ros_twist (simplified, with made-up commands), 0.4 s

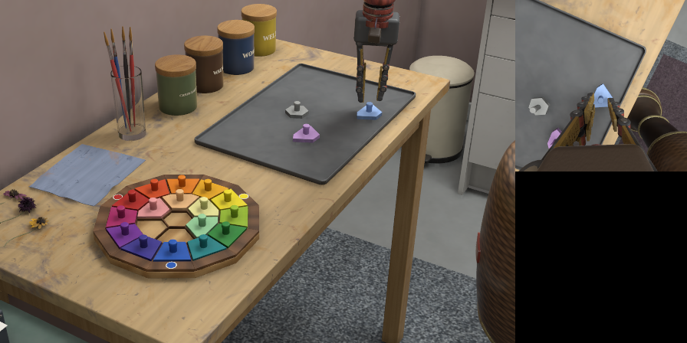R 441 -409 914, 1 0 -100, -100 -7 -1, 27. Base. Camera 339 1233 1721, 18 -83 -53, -98 -21 0

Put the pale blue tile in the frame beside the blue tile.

twist: {linear: {x: -0.001, y: 0.003, z: 0.000}, angular: {x: 0.00, y: 0.00, z: 0.00}}
gripper: {position: 0.027}
cmd_vel: {linear: {x: 0.000, y: 0.000}, angular: {z: 0.000}}
